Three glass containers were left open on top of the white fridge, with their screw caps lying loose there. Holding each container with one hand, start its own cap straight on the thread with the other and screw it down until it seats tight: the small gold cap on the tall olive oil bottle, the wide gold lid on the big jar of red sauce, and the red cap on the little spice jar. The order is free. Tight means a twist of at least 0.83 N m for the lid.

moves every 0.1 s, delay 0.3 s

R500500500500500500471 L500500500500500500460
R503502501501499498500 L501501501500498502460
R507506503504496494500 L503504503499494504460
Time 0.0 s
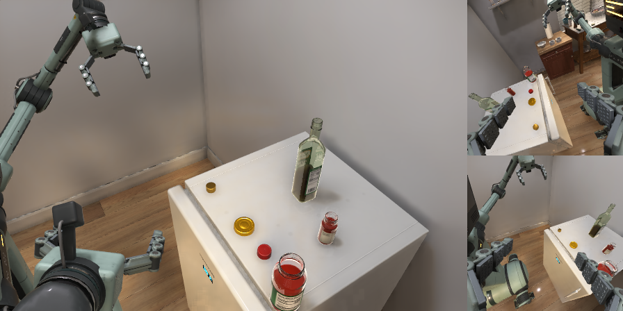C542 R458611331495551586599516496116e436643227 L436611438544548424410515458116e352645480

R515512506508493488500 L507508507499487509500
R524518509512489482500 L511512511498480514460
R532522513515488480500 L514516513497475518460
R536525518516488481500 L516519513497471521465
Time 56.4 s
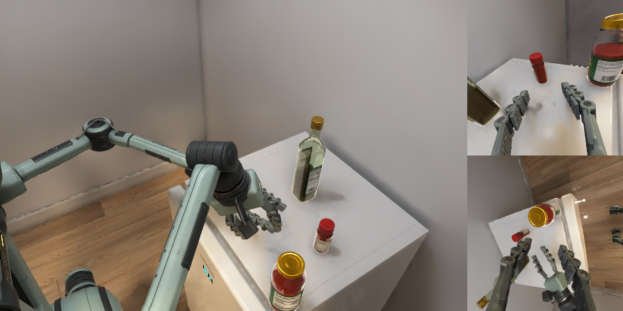C542 R515646360534593517406535499056e468619274 L528688401583544465461500408067e402665461

hold
hold
hold
hold
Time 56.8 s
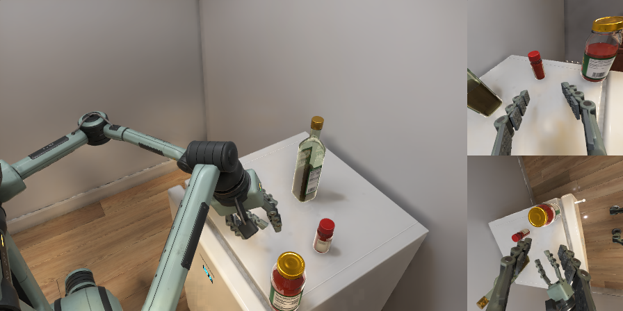C542 R515646360534593517406535499057e468619274 L524685402581547464460500408067e399662463

hold
hold
hold
hold
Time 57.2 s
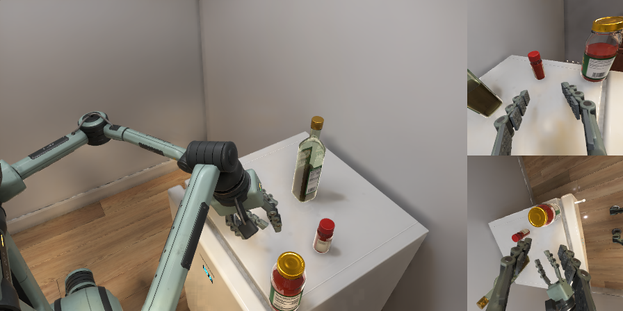C542 R515646360534593517406535499057e468619274 L524685402581547464460500408067e399662463

hold
hold
hold
hold
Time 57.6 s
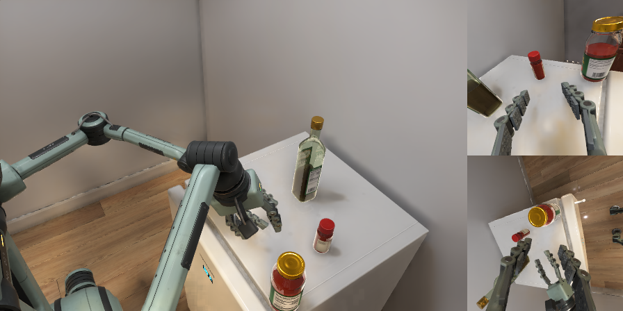C542 R515646360534593517406535499057e468619274 L524685402581547464460500408067e399662463

done
